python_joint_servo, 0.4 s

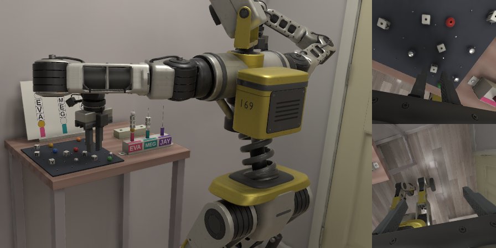R joints 110 72 -71 128 -59 115 -116, 278 -275 271, 0 0 -100, 0 -100 0, 110. L joints 95 73 -107 122 85 -79 65, 356 300 43, 0 0 -100, 28 -96 0, 25. Torso joints 377. Base. Camera -796 860 501, 75 -60 -28, -61 -79 6
right.servo_j([1.928, 1.259, -1.243, 2.239, -1.031, 2.001, -2.021])
right.gripper.move(0.110)
left.servo_j([1.651, 1.272, -1.860, 2.123, 1.483, -1.377, 1.142])
left.gripper.move(0.025)
torso.move(0.377)
base.move(0.000, 0.000, 0.000)

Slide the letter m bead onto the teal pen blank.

right.servo_j([1.927, 1.259, -1.243, 2.240, -1.032, 2.000, -2.021])
left.servo_j([1.679, 1.266, -1.913, 2.118, 1.475, -1.348, 1.144])
